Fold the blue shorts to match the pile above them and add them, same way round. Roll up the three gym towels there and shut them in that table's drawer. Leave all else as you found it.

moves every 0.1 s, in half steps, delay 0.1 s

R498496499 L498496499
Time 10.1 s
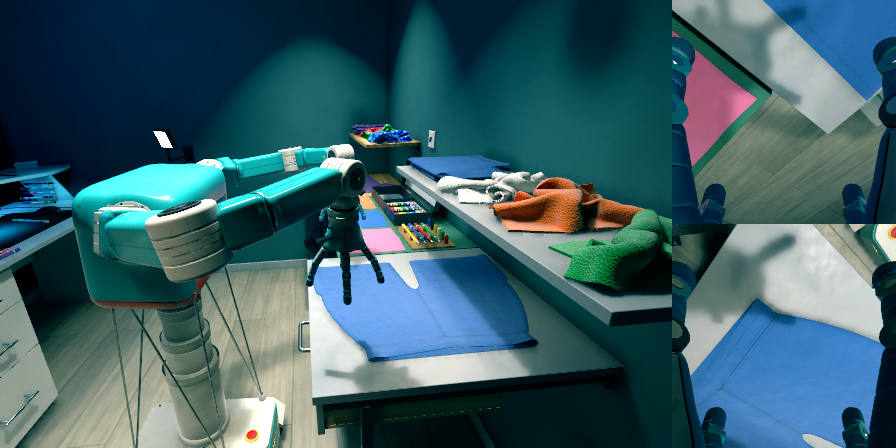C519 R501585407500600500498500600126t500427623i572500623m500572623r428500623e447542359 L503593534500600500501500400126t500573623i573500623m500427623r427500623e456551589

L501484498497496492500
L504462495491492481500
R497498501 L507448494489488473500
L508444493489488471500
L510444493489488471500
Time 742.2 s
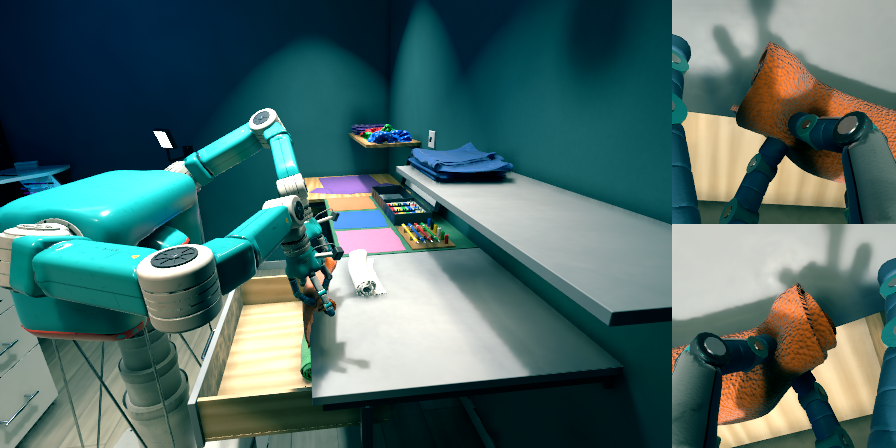C519 R487604421526596504414526456013t500485622i575500622m500511623r416500618e444556352 L485603468526596493584474451004t500513623i575500622m500495622r425500622e446517532

R569500479499504502500 L575504482
R542500486 L544502490
hold
hold
hold
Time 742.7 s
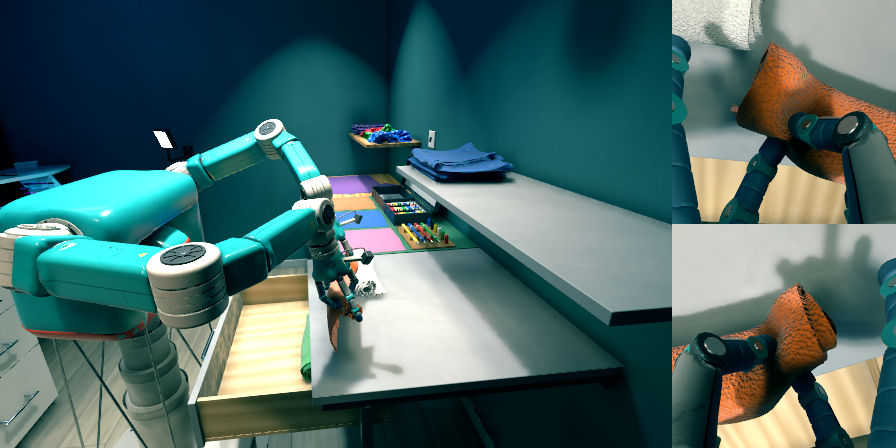C519 R499604417525597504413524457013t500485622i575500622m500511623r416500618e445556355 L498604464525597494584475452004t500513623i575500622m500495622r425500622e450525526

L499498502502500501500
hold
hold
hold
hold
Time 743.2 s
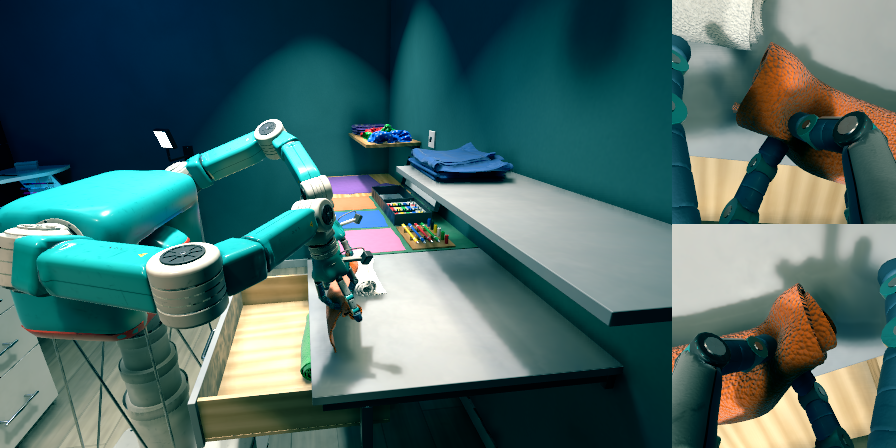C519 R499604418525597504413524458013t500485622i575500622m500511623r416500618e445556355 L498604464525597494584476451004t500513623i575500622m500495622r425500622e450525526

hold
hold
hold
hold
hold
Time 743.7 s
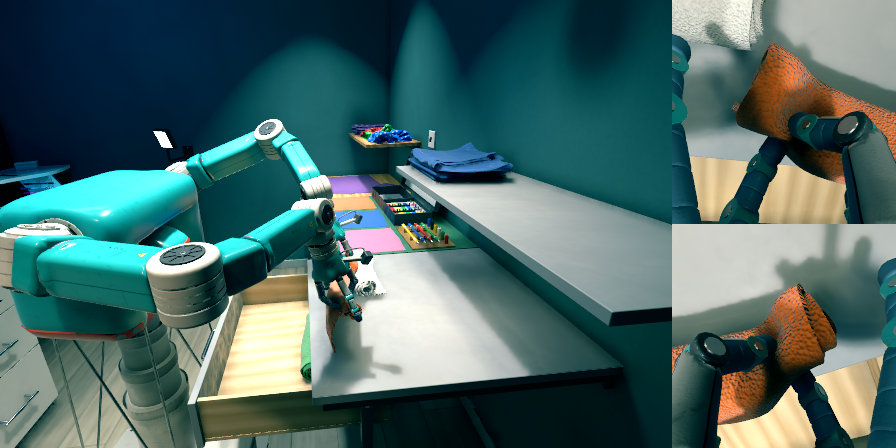C519 R499604418525597504413524458013t500485622i575500622m500511623r416500618e445556355 L498604464525597494584476451004t500513623i575500622m500495622r425500622e450525526

hold
hold
hold
hold
hold
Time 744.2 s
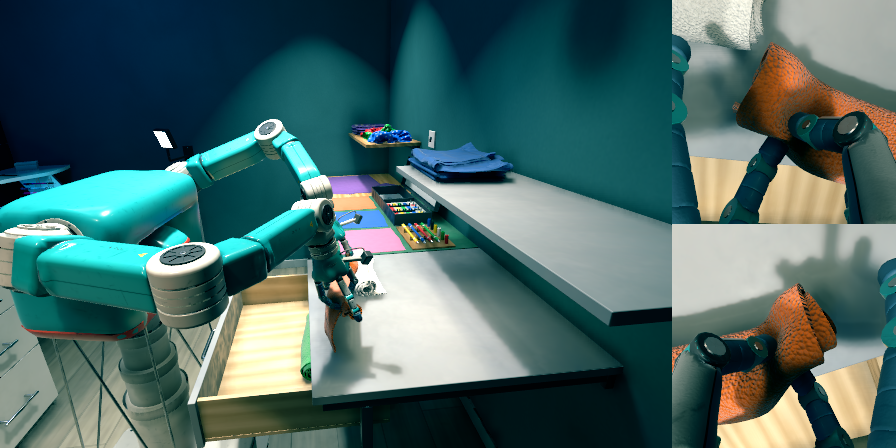C519 R499604417525597504413524458013t500485622i575500622m500511623r416500618e445556355 L498604464525597494584476451004t500513623i575500622m500495622r425500622e450525526

hold
hold
hold
hold
hold
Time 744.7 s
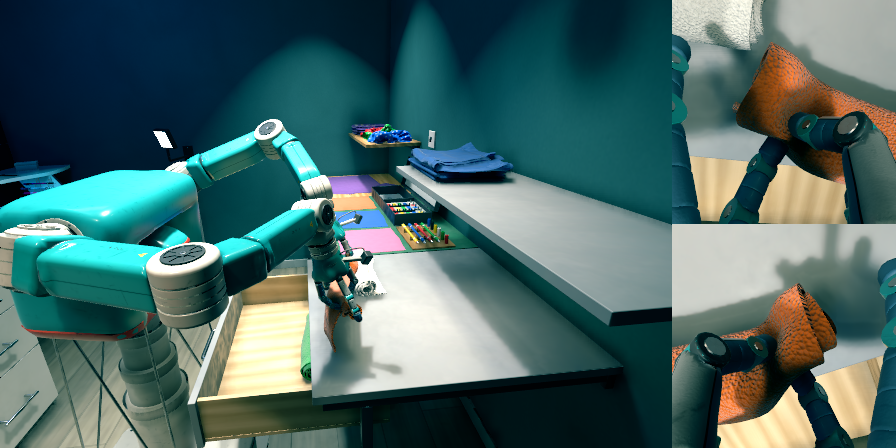C519 R499604417525597504413524458013t500485622i575500622m500511623r416500618e445556355 L498604464525597494584476451004t500513623i575500622m500495622r425500622e450525526

hold
hold
hold
hold
hold
hold
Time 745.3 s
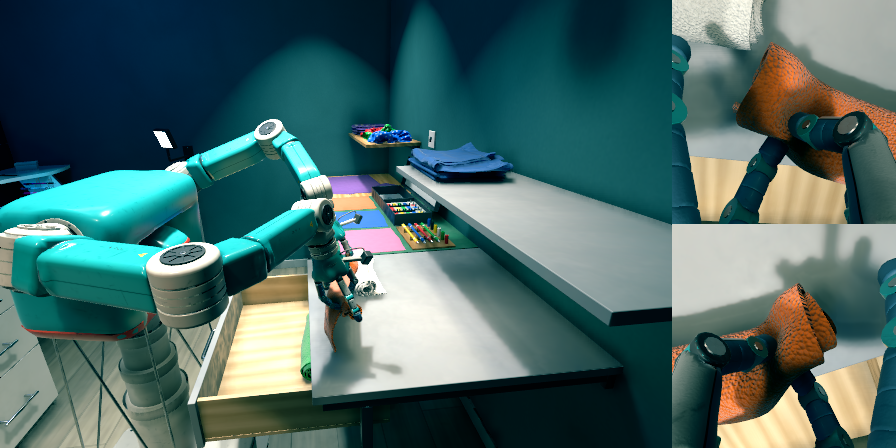C519 R499604417525597504413524458013t500485622i575500622m500511623r416500618e445556355 L498604464525597494584476451004t500513623i575500622m500495622r425500622e450525526

R501516489 L501518489501498498500
R500536480501500498500 L502538481501496498500
R492540483 L492540485501498498500
R481532493502500496500 L480534495500500496500
R473528501501500494500 L475530502498500495500
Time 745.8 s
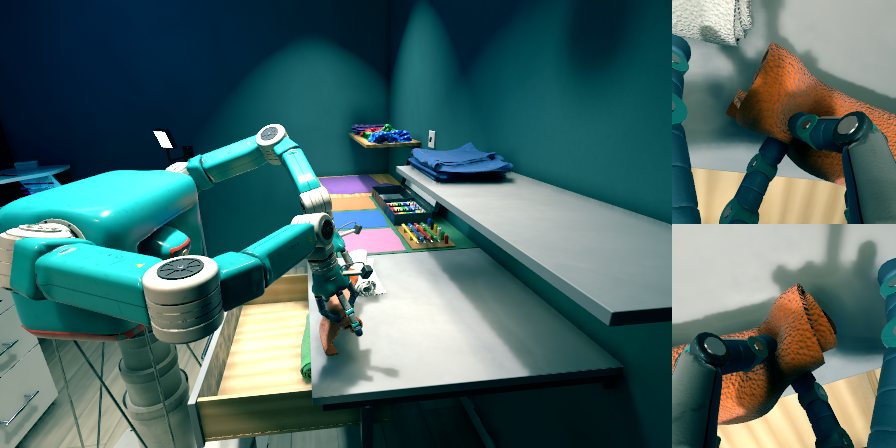C519 R498612415526596504413525458013t500485622i575500622m500511623r416500618e444560353 L497612461526596495584475453004t500513623i575500622m500495622r425500622e452528522

R472530498 L473530501
R472528498501500498500 L471528500e499498493
R471526500 L469526501501500498500
R470522499 L469522501
R468520498 L469520501
